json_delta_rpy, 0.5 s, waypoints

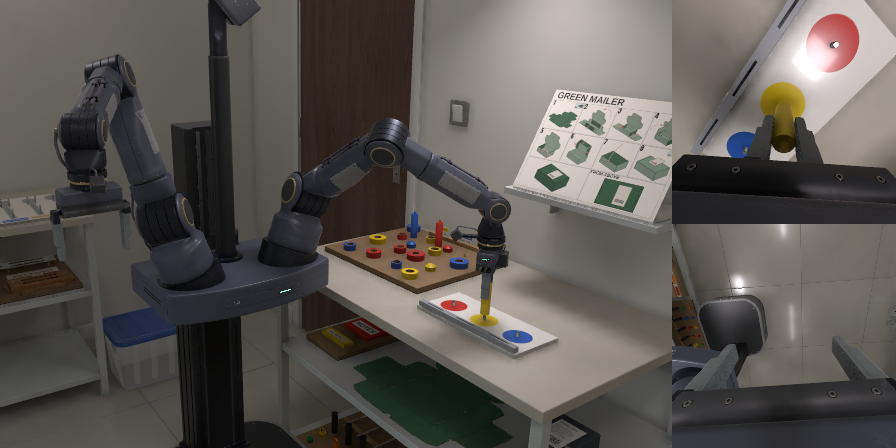R 282 -429 326, 0 0 -100, 0 -100 0, 110. L 482 471 90, -1 0 -100, -53 85 0, 23. Base. Camera 1526 -768 754, -77 56 -30, 59 81 1

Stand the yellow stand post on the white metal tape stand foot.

{"right": {"position": {"x": -0.7, "y": -0.9, "z": -0.1}, "rotation": {"roll": 0.0, "pitch": -0.1, "yaw": 0.0}}, "left": {"position": {"x": -0.4, "y": -1.5, "z": -14.6}, "grip": 0.16}, "base": {"forward": -0.1, "left": 0.0, "turn_left": 0.0}}
